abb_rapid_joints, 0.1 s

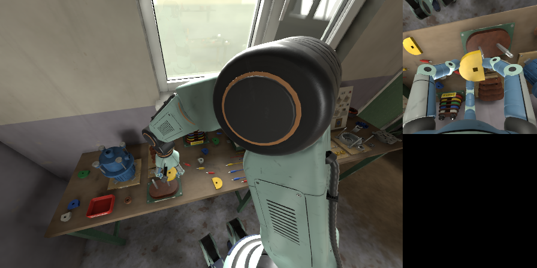R joints -23 13 114 -7 44 -10, 378 163 877, 1 -1 -100, 78 62 0, 45, tips 0 -28 146, 28 16 146, -25 15 145. Torso joints 176. Base. Head -26 46. Camera 51 175 1427, 63 -30 -72, -44 -90 0
MoveAbsJ [-23.3,12.6,113.6,-7.3,43.8,-10.1], vmax, fine, tool0;
g_MoveTo 44.5;
Set_thumb [0.0,-28.5,145.6];
Set_index [28.4,16.3,145.8];
Set_middle [-25.3,15.3,145.5];
Set_torso [175.5];
Set_base [0.0,0.0,0.0];
Set_head [-25.8,45.8];

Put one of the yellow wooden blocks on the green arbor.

MoveAbsJ [-25.4,14.6,111.9,-7.3,43.3,-7.5], vmax, fine, tool0;
g_MoveTo 30.0;
Set_thumb [0.0,-15.1,140.6];
Set_index [8.5,5.2,137.6];
Set_middle [-7.7,6.8,138.5];
